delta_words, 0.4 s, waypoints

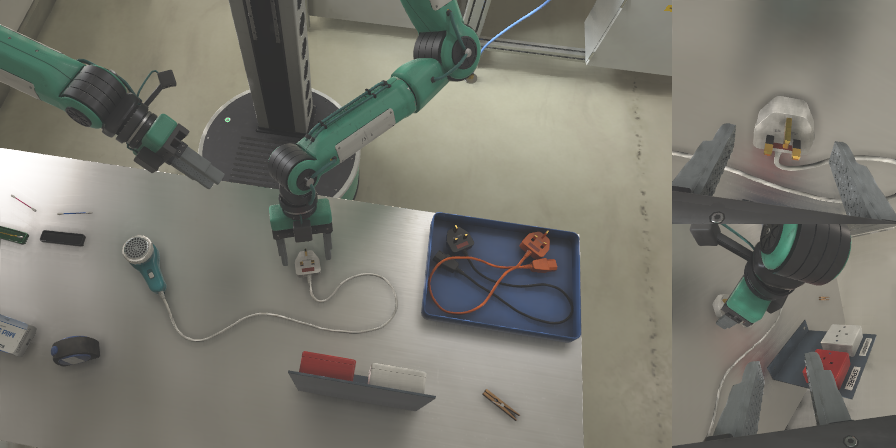R -209 766 426, 74 58 -34, 53 -82 -24, 33. L -64 984 373, 6 91 -42, 99 0 14, 75. Camera 1876, 0 91 41, 100 1 0

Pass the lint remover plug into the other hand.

R right 0 L right 2 down 24 near 11 tipaway 0
